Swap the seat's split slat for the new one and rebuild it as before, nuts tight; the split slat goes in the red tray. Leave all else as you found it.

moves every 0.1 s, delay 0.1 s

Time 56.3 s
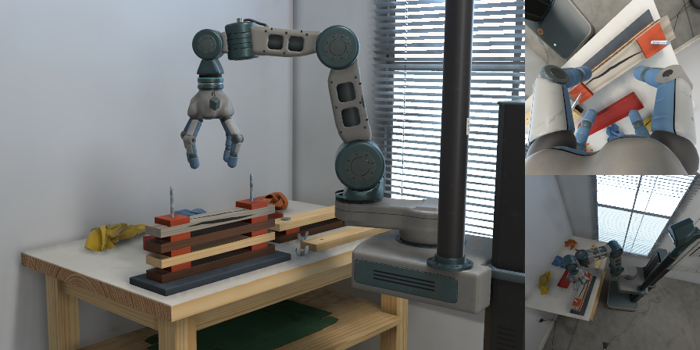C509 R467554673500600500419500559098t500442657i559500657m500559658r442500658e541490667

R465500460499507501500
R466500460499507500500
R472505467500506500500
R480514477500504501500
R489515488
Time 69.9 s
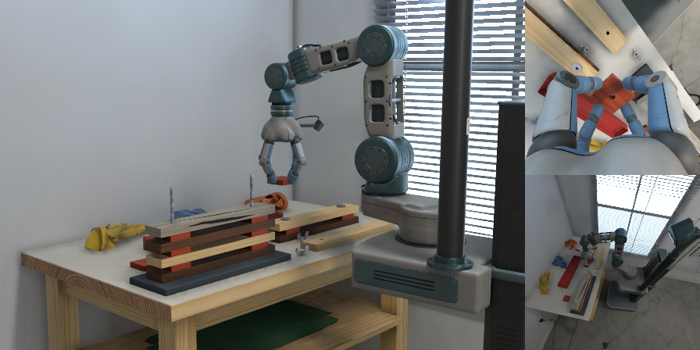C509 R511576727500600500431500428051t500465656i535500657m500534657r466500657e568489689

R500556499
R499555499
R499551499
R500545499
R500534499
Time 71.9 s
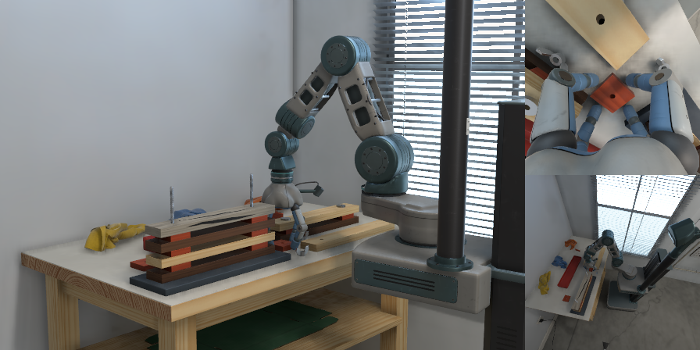C509 R511616727500600500430500428074t500452657i546500657m500546657r454500657e549495701

R501465500500503500500
R501456500500506500500i502500500
R500451500499508500500
R499449500499509500500
R500449500500509499500
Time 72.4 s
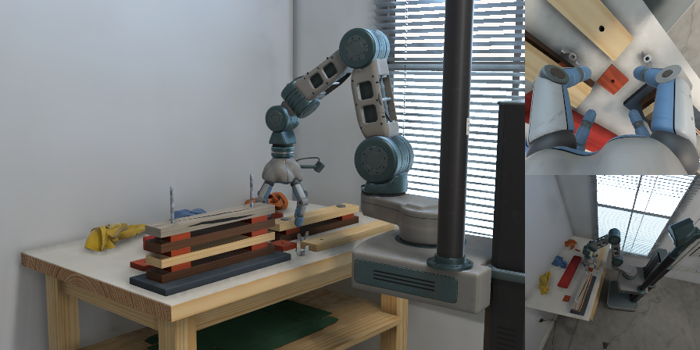C509 R512597727499600500425500434099t500441658i559500658m500559657r441500657e561490693

R500448500500509499500
R499448499499510500500
R497449498499510500500
R493452492500511499500
R485457482500512499500
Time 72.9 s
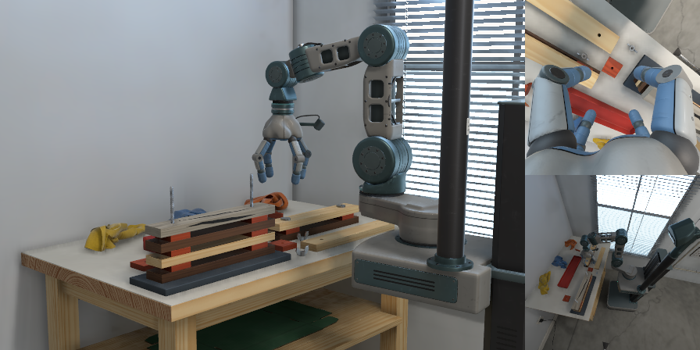C509 R511569726499600500415499448099t500441658i559500658m500559657r441500657e570489686

R477467472499512500500
R472481465499512500500
R469492461500511499500
R467497459500510499500
R467499459500509500500
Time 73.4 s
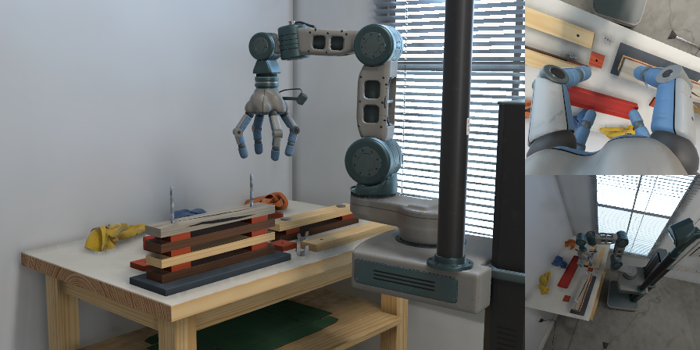C509 R499554711500600500405500468099t500441658i559500658m500559657r441500657e565489680

R468500459500509501500
R468500459499509501500
R467501459499509500500
R468501460500509500500
R468500460500509501500
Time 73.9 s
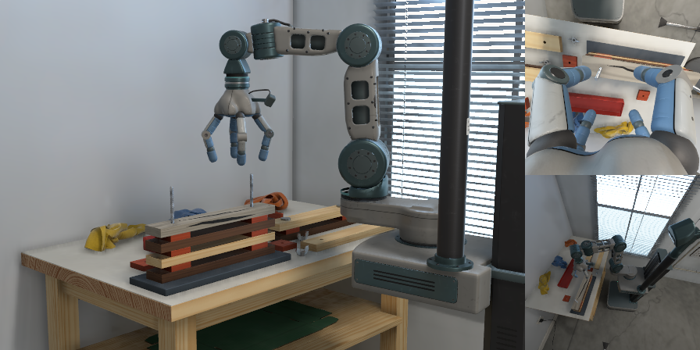C509 R482554688501600500401501485099t500441658i559500658m500559657r441500657e552489673

R474505466500508501500
R482514478500506500500
R490515489
R497508496
R500501499499500501500
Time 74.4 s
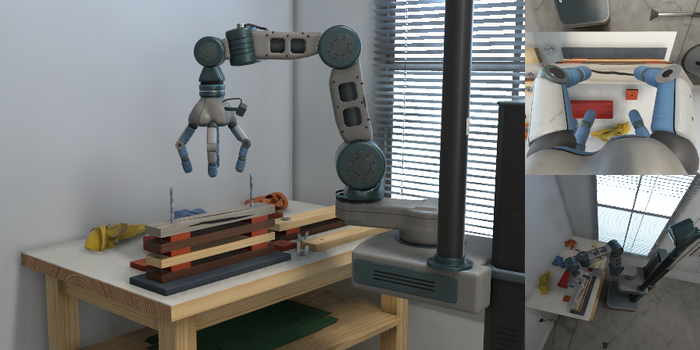C509 R470558673501600501400501498099t500441658i559500658m500559657r441500657e541490668

hold
hold
hold
R501512501
R501525501
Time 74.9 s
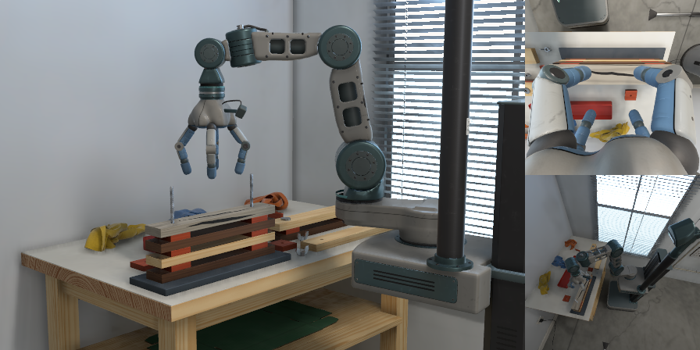C509 R470559673500600500400500498099t500441658i559500658m500559657r441500657e542490668

R500532501
R500534500
R500535500
R500535500
R501531500
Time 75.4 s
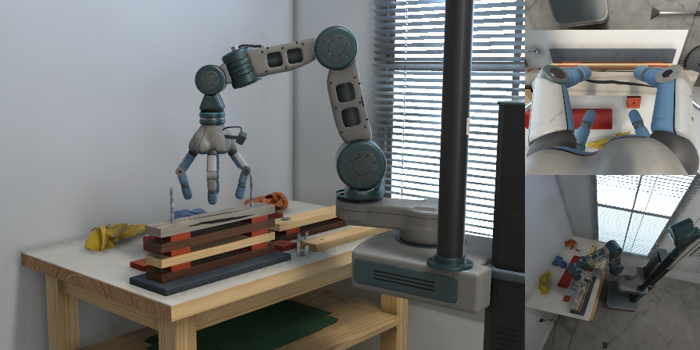C509 R470575673500600500400500498099t500441658i559500658m500559657r441500657e539491669

R501524500
R501513500
R500504500
hold
hold
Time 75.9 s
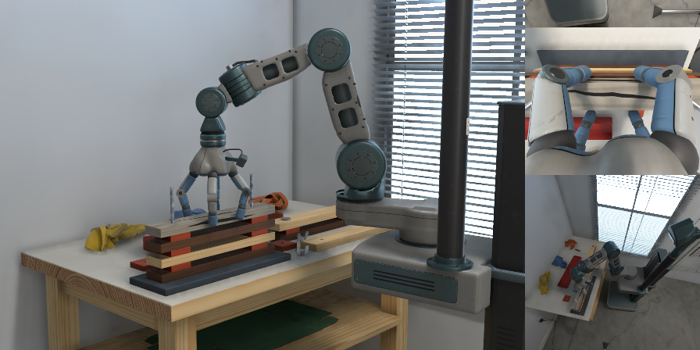C509 R470586673500600500400500498099t500441658i559500658m500559657r441500657e536492669

hold
Rt500506500i494500500m500494500r506500500
Rt500512500i488500500m500488500r512500500
Rt500512500i488500500m500488500r512500500
Rt500511500i488500500m500488500r512500500
Rt500504499i494500499m500494499r506500499
Rt500512496i481500495m500480495r520500495
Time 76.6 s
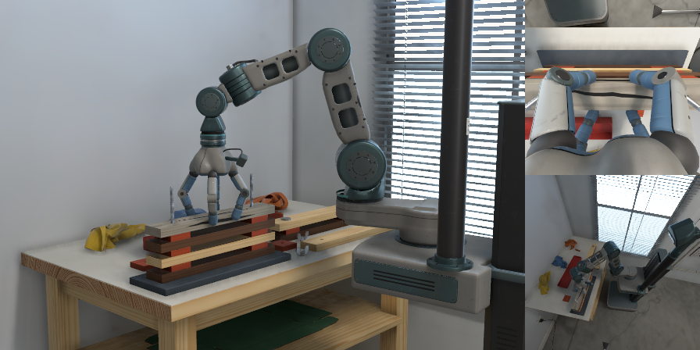C509 R470586673500600500400500498079t500451657i549500658m500549657r450500657e536492669

Rt500521493i468500489m500467489r533500489
Rt500523493i465500488m500465488r536500488
R500497500
R500485500t500521494
R500472500
R501466500
R500465500
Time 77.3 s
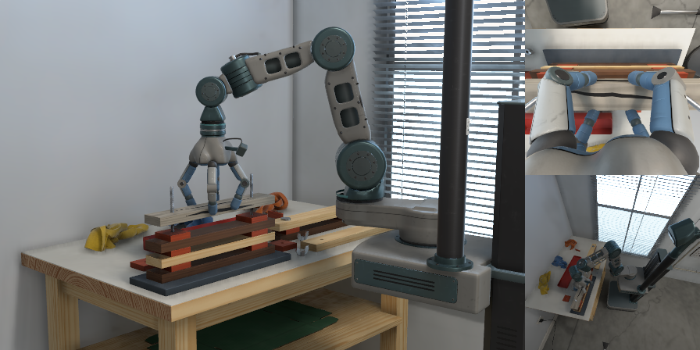C509 R470578673500600500400500498078t500452656i548500657m500549657r451500657e538491669

R500465500
R500465500
R500465501
R499467505
R498477522
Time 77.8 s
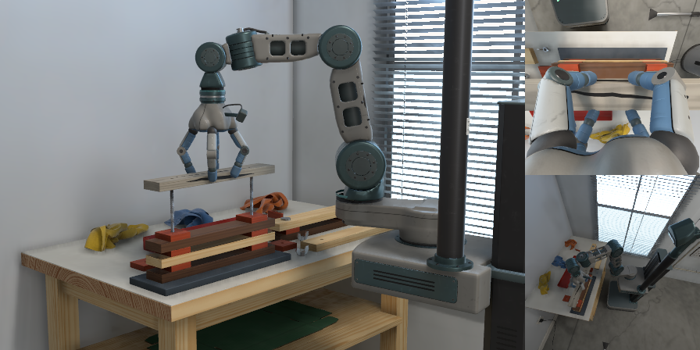C509 R470559673500600500400500498078t500452656i548500657m500549657r451500657e542490668

R497488540
R497501551
R496510554
R496517553
R496523551
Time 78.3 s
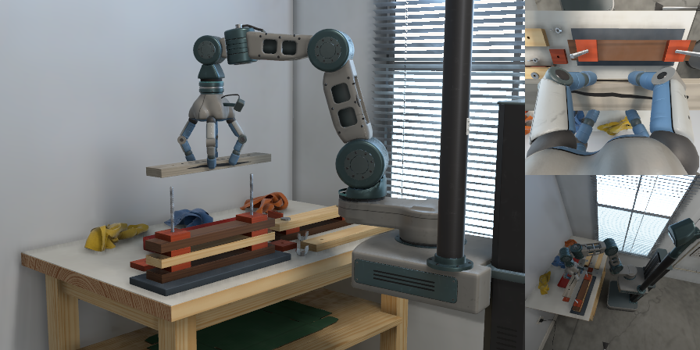C509 R468557696500600499400500498078t500452656i548500657m500549657r451500657e538492676

R497527549
R496528548
R496529548
R496529547
R497529547
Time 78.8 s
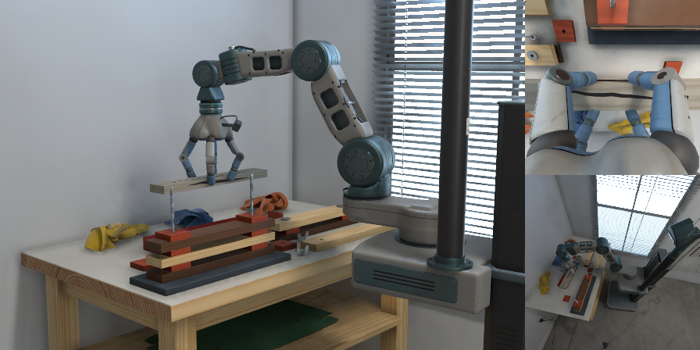C509 R466573723501600499400501498078t500452656i548500657m500549657r451500657e530498690

R496529547
R496529547
R496529545
R497528534m499466488
R498525521m499466488
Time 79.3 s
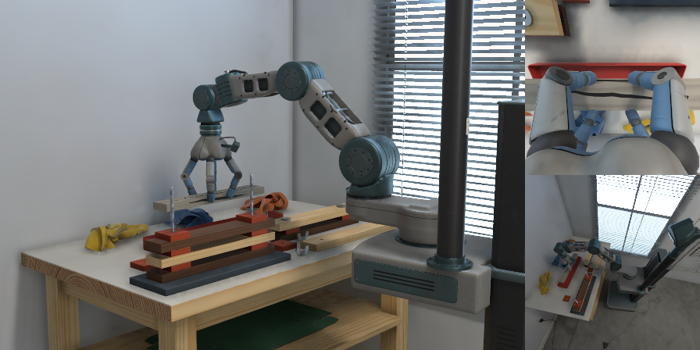C509 R464589748501600499400501498078t500452656i548500657m500549657r451500657e522510706

R498514508m499466488
R499504502m499466488
Rm499466488
Rm499466488
Rm498466488
Rm498466488
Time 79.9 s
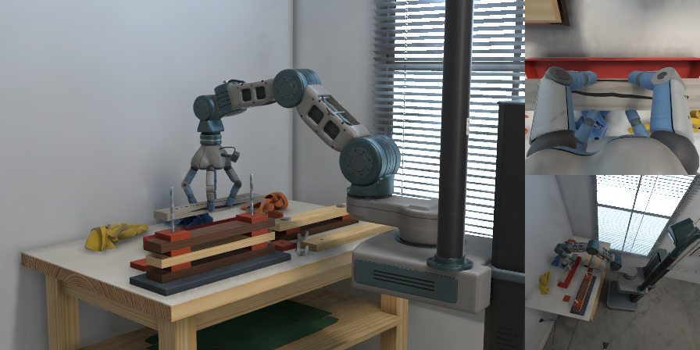C509 R463594752500600500400500498078t500452656i548500657m500549657r451500657e520514710

R500499499m498466488
Rm498466488
R500499499m498466488
Rm498466488
Rt500520495m498466488
Rm498466488
R501505500m498466488r535501488
R501516499m498466488r535501488
R500524499m498466488r535501488
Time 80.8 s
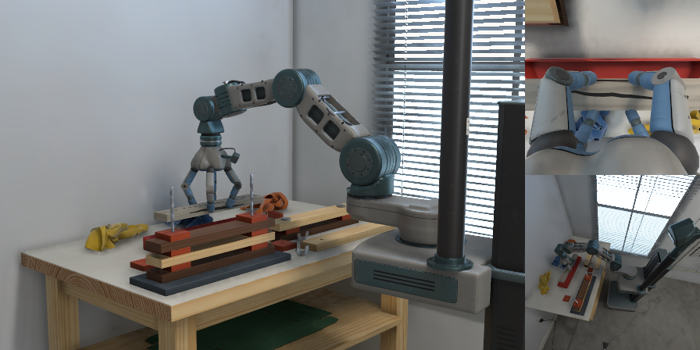C509 R463596751500600500400500498078t500452657i548500657m500549657r451500657e520514710

R500525499m498466488r535501488
R500522500i467501489m498466488r535501488
R500517500i467501489m498466488r535501488
R500514500i467501489m498466488r535501488
R500513500i467501489m498466488r535501488
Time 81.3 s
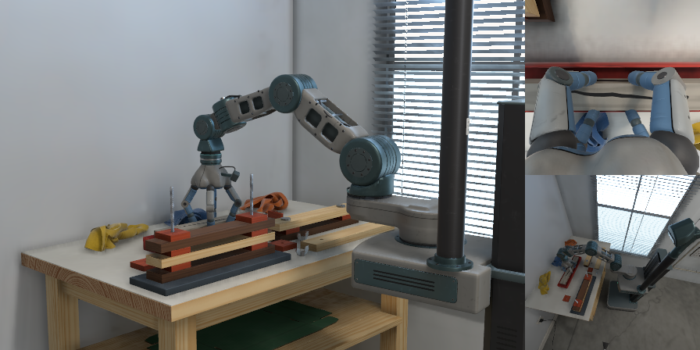C509 R463608751500600500400500498078t500452657i548500657m500549657r451500657e518518711

R500509500i467501489m498466488r535501488
Ri467501489m498466488r535501488
Ri467501489m498466488r535501488
R501499500i467501489m498466488r535501488
Ri467501488m498466488r535501488
Rt500510498i483500496m499482496r518500496
Rt500499500i500500501m500499500r501500500
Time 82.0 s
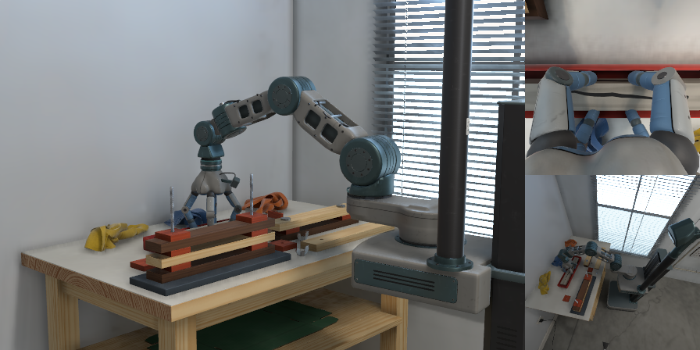C509 R463611751500600500400500498079t500451657i549500657m500550657r450500657e517519712

Rt500498500i502500500m500502500r498500500
Rt500496500i504500500m500504500r496500500
Rt500493500i508500499m500508500r492500500
Rt500492500i509500499m500508500r492500500
Rt500491501i509500500m500509500r491500500
Rt500490501i510500500m500510500r490500500
Rt500489501i511500500m500511500r489500500
Rt500488501i512500500m500512500r488500500
Rt500486500i513500500m500513500r487500500
Rt500485500i514500500m500515500r486500500
R500499500t500498501i501500501m500501501r499500501
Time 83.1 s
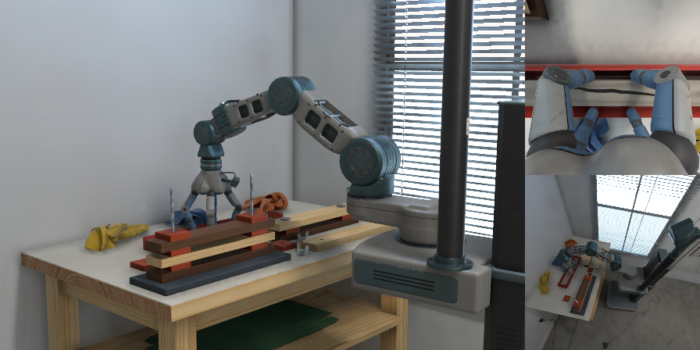C509 R463611751500600500400500498086t500448657i553500657m500552657r447500657e517519712

Rt500506499i491500499m500491499r509500499
Rt500512498i482500497m500482497r518500497
R500499500t500514497i480500496m500480496r520500496
Rt500497501i505500501m500505501r495500501
hold
hold
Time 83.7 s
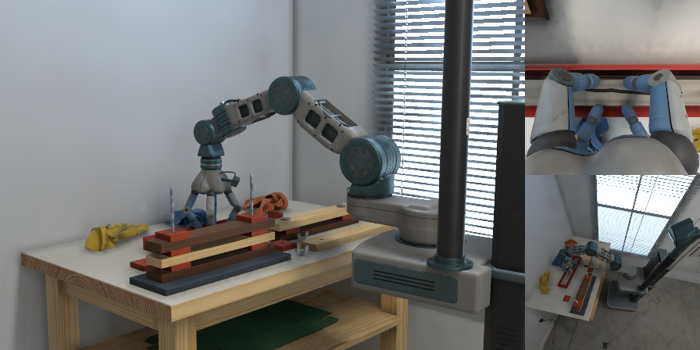C509 R463611751500600500400500498066t500455656i541500656m500541656r459500656e517519712

hold
hold
R502486500
R507473500
R520468500
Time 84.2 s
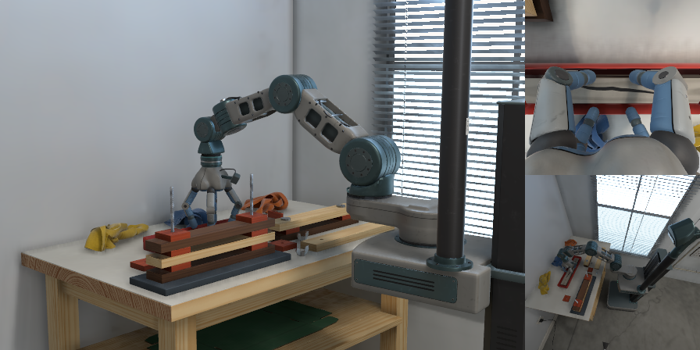C509 R464607751500600500400500498081t500450657i550500657m500550657r450500658e518518711

R534470501
R542472501
R544474500
R546478500
R548481501
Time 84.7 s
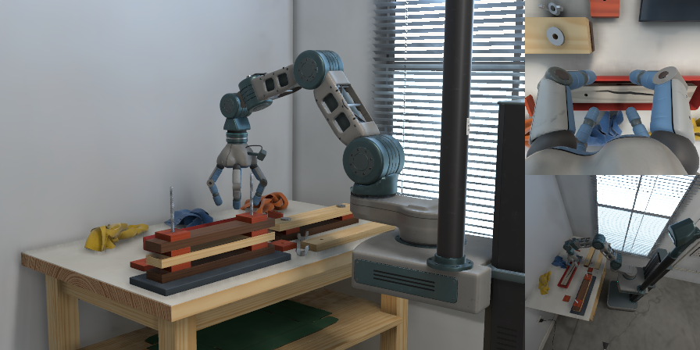C509 R483592751499600500400499498081t500450657i550500657m500550657r450500658e533503707

R550486501
R551490501
R551494501
R552498501
R552502500
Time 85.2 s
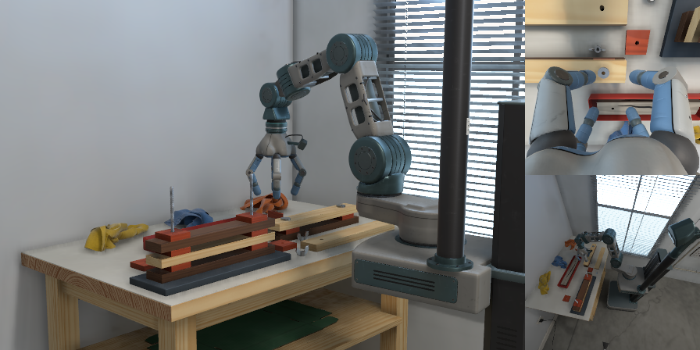C509 R511586752499600500400499498081t500450657i550500657m500550657r450500658e553493702

R551506501
R550511501
R549515501
R547520501
R545523501
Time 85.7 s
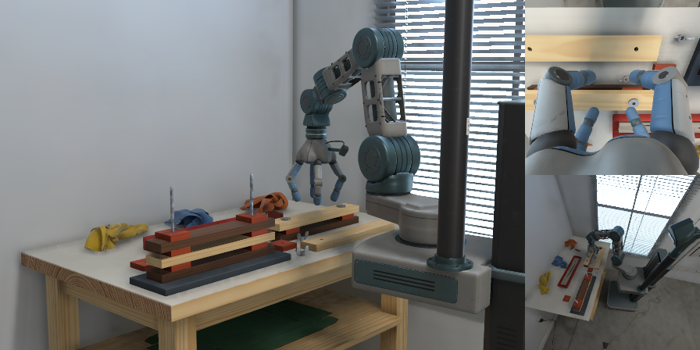C509 R538591753500600500400500498081t500450657i550500657m500550657r450500658e568490699

R543526500
R540527500
R531525500
R521521500
R510512500
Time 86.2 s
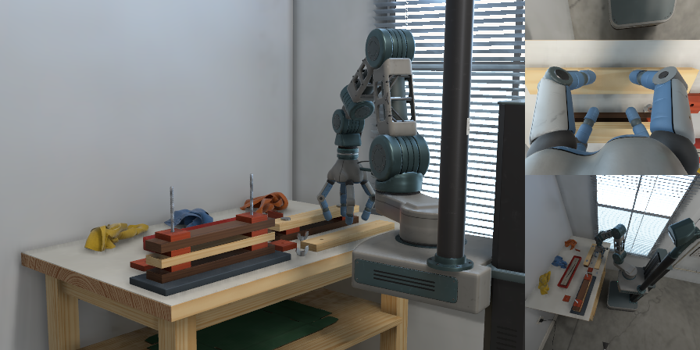C509 R558605753500600500400500498081t500450657i550500657m500550657r450500658e576491703

R503504500
hold
hold
R499499500t500494500i506500500m500506500r494500500
R499500500t500491500i509500500m500509500r491500500
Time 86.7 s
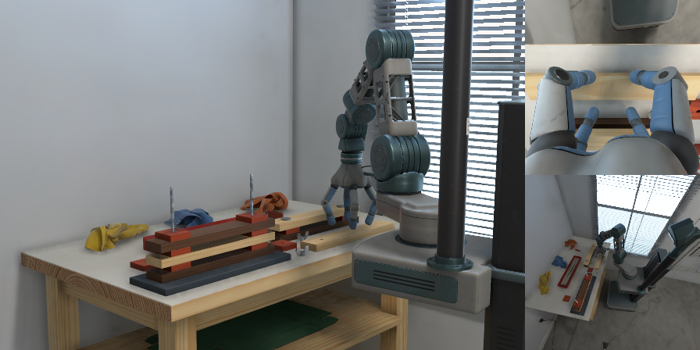C509 R560607753500600500400500498081t500450657i551500657m500550657r450500658e577491705

R499508500
R499518500
R500521500t500498500
R500519500
R500511499m500501500
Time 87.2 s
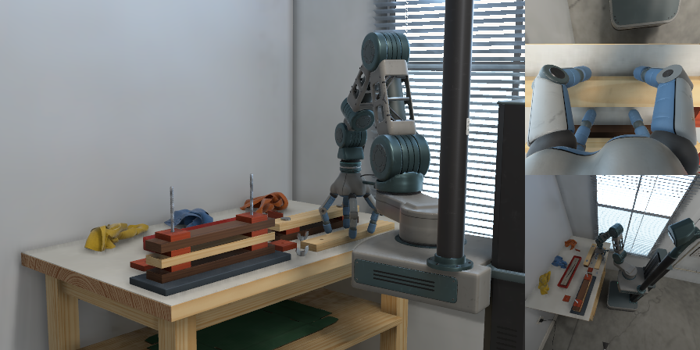C509 R559614753500600500400500498099t500441657i559500657m500559657r441500658e575492710

hold
hold
hold
Rt500506500i494500500m500494500r506500500
Rt500512500i488500500m500488500r512500500
Rt500512500i488500500m500488500r512500500
